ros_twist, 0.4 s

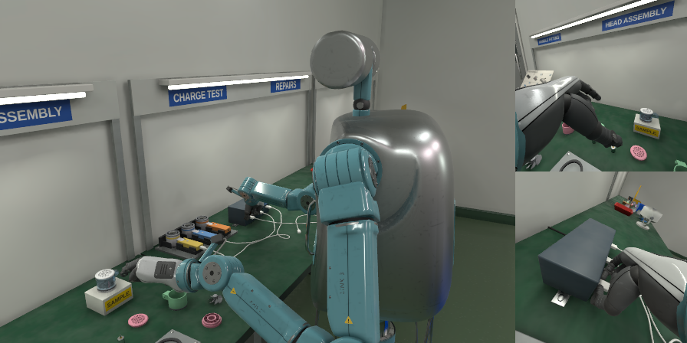R 532 -518 28, 32 -10 -94, -28 -96 1, 4, tips 16 33 107, 18 60 108, 7 45 63. L 468 277 207, 65 -44 -62, -74 -55 -39, 57, tips 15 3 125, 15 -96 125, 7 -44 74. Base. Camera -34 907 656, 34 -90 -26, -94 -34 -2

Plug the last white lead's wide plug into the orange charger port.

right_twist: {linear: {x: -0.003, y: -0.002, z: -0.003}, angular: {x: 0.00, y: 0.00, z: 0.00}}
right_gripper: {position: 0.000}
right_thumb: {thumb_x: -0.001, thumb_y: 0.000, thumb_z: -0.003}
right_index: {index_x: 0.000, index_y: 0.000, index_z: 0.000}
right_middle: {middle_x: 0.000, middle_y: 0.000, middle_z: 0.000}
left_twist: {linear: {x: 0.000, y: 0.000, z: 0.000}, angular: {x: 0.00, y: 0.00, z: 0.00}}
left_gripper: {position: 0.057}
left_thumb: {thumb_x: 0.000, thumb_y: 0.000, thumb_z: 0.000}
left_index: {index_x: 0.000, index_y: 0.000, index_z: 0.000}
left_middle: {middle_x: 0.000, middle_y: 0.000, middle_z: 0.000}
cmd_vel: {linear: {x: 0.000, y: 0.000}, angular: {z: 0.000}}
